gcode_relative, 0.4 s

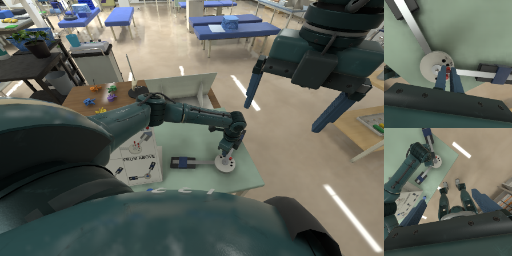R 352 4 465, 0 0 -100, 0 -100 0, 110. L 491 96 57, 0 1 -100, 99 -11 0, 11. Base. Head 31 49. Camera 96 41 647, 56 34 -75, 52 -85 0

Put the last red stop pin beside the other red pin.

T2 G91 G1 X-1.0 Y0.3 Z-15.6 A0.0 B0.0 C0.0 S0.0
